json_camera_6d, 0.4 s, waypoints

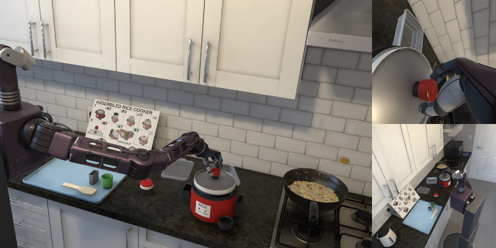R 124 197 1513, 37 92 13, 54 -32 78, 49, tips 13 9 104, 20 70 106, 5 70 106, -8 34 53, -18 33 49. Base. Camera 991, 5 -92 -40
{"arm": {"position": [0.124, 0.197, 1.513], "rotation": [-0.757, 0.217, 0.616, 0.539, -0.325, 0.777], "gripper": 0.049, "thumb": [0.013, 0.009, 0.104], "index": [0.020, 0.070, 0.106], "middle": [0.005, 0.070, 0.106], "ring": [-0.008, 0.034, 0.053], "little": [-0.018, 0.033, 0.049]}, "base": [0.000, 0.000, 0.000]}

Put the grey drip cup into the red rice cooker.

{"arm": {"position": [0.124, 0.184, 1.507], "rotation": [-0.756, 0.217, 0.617, 0.540, -0.326, 0.776], "gripper": 0.052, "thumb": [0.013, 0.007, 0.104], "index": [0.020, 0.072, 0.106], "middle": [0.005, 0.071, 0.106], "ring": [-0.008, 0.034, 0.056], "little": [-0.018, 0.033, 0.049]}, "base": [0.000, 0.000, 0.000]}
